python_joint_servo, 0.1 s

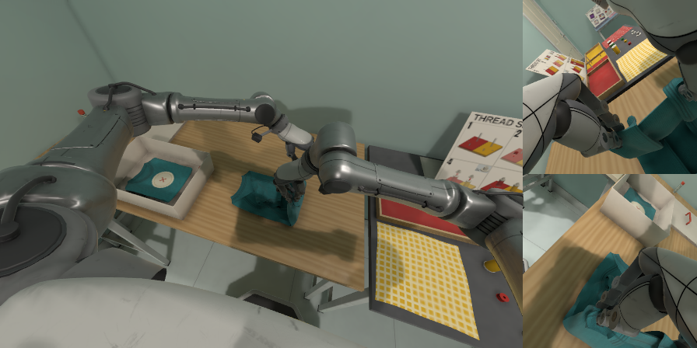R joints 58 33 -65 127 64 -77 10, 447 35 144, 0 -20 -98, 2 98 -20, 0, tips 16 36 135, 25 51 135, 9 54 136, -11 52 132. L joints 64 50 -69 108 100 -42 -32, 586 33 146, 0 -19 -98, 1 98 -19, 0, tips 17 -40 136, 27 -55 136, 9 -58 137, -11 -51 132. Torso joints 743. Base. Head 18 52. Camera 128 24 654, 58 19 -79, 31 -95 0
right.servo_j([1.011, 0.579, -1.139, 2.225, 1.122, -1.342, 0.173])
right.gripper.move(0.000)
right.move_thumb(0.016, 0.036, 0.135)
right.move_index(0.025, 0.051, 0.135)
right.move_middle(0.009, 0.054, 0.136)
right.move_ring(-0.011, 0.052, 0.132)
left.servo_j([1.122, 0.872, -1.211, 1.879, 1.747, -0.738, -0.559])
left.gripper.move(0.000)
left.move_thumb(0.017, -0.040, 0.136)
left.move_index(0.027, -0.055, 0.136)
left.move_middle(0.009, -0.058, 0.137)
left.move_ring(-0.011, -0.051, 0.132)
torso.move(0.743)
base.move(0.000, 0.000, 0.000)
head.move(0.313, 0.906)

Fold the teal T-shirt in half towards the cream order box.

right.servo_j([1.015, 0.570, -1.141, 2.217, 1.122, -1.344, 0.176])
right.move_thumb(0.021, 0.072, 0.120)
right.move_index(0.020, 0.035, 0.127)
right.move_middle(0.006, 0.042, 0.131)
right.move_ring(-0.011, 0.051, 0.132)
left.servo_j([1.119, 0.878, -1.207, 1.881, 1.753, -0.740, -0.568])
left.move_thumb(0.022, -0.077, 0.119)
left.move_index(0.020, -0.035, 0.127)
left.move_middle(0.006, -0.045, 0.130)
